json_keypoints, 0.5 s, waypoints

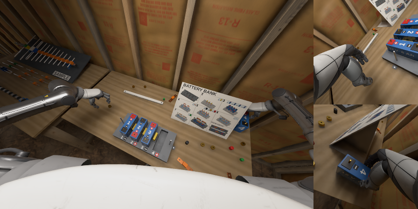R 541 -591 89, -5 -13 -99, 38 91 -14, 45, tips 14 20 134, 26 81 135, 7 81 135, -11 44 66. L 489 399 193, 0 0 -100, -73 69 0, 55, tips 13 -16 134, 26 -86 135, 7 -86 135, -11 -43 71. Base. Head 5 55. Camera 126 6 759, 57 5 -82, 9 -100 0
{"right": {"points": [547.6, -575.9, 207.7, 528.7, -620.9, 93.5, 553.5, -561.8, 84.4], "thumb": [13.5, 19.7, 133.9], "index": [25.9, 80.5, 135.1], "middle": [6.9, 80.8, 134.8], "ring": [-11.0, 43.5, 66.3]}, "left": {"points": [488.9, 399.1, 312.7, 461.8, 424.9, 192.8, 515.9, 373.7, 192.6], "thumb": [12.8, -15.6, 134.0], "index": [25.8, -86.4, 135.1], "middle": [6.9, -86.1, 135.1], "ring": [-10.7, -43.0, 70.9]}, "base": [0.0, 0.0, 0.000], "head": [0.093, 0.961]}

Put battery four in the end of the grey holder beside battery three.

{"right": {"points": [547.8, -575.7, 232.8, 531.7, -614.2, 117.6, 550.7, -568.7, 110.5], "thumb": [20.5, 74.6, 108.7], "index": [22.6, 49.7, 125.1], "middle": [5.6, 51.9, 122.8], "ring": [-11.0, 45.1, 61.5]}, "left": {"points": [488.8, 399.8, 312.5, 461.7, 425.4, 192.5, 516.1, 373.8, 192.6], "thumb": [12.1, -13.9, 134.5], "index": [25.9, -86.9, 135.2], "middle": [6.9, -85.9, 135.1], "ring": [-10.7, -43.0, 70.1]}, "base": [0.1, 0.1, 0.001], "head": [0.095, 0.961]}
